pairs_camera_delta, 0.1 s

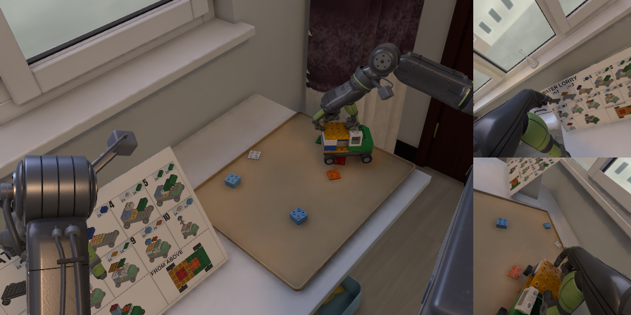R 261 -73 1117, 9 73 68, -100 6 6, 32, tips 16 15 109, 16 80 111, 7 44 64, -9 41 57, -21 41 52. L -232 133 584, 10 73 67, 84 30 -45, 96, tips 15 12 123, 21 -106 124, 4 -106 125, -13 -107 122, -28 -104 102. Base. Camera 835, -9 -73 -67

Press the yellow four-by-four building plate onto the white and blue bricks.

R: position x=+0 y=-1 z=+0 rotation rx=-0.1 ry=+0.1 rz=+0.0 grip=-15 thumb thumb_x=+0 thumb_y=+14 thumb_z=-3 index index_x=+2 index_y=-15 index_z=-4 middle middle_x=+0 middle_y=+0 middle_z=-1 ring ring_x=-1 ring_y=+1 ring_z=+0 little little_x=+0 little_y=+0 little_z=+0 | L: position x=+0 y=+0 z=+0 | base forward=+0 left=+0 turn_left=+0.0
